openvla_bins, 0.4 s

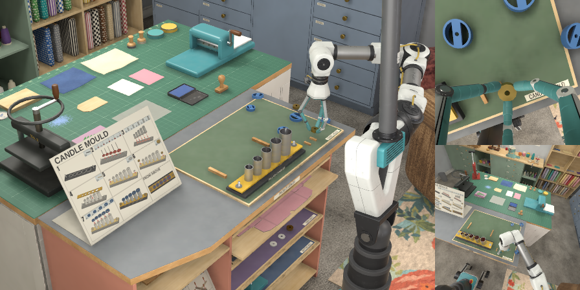R 374 -64 2572, -1 83 55, 100 3 -3, 23, tips 0 -18 199, 15 8 199, -16 10 199. Base. Camera 2275, 1 -83 -55

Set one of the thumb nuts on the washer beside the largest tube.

86 134 80 128 99 109 13 128 128 128 128 128 128 128 128 128 128 128 128
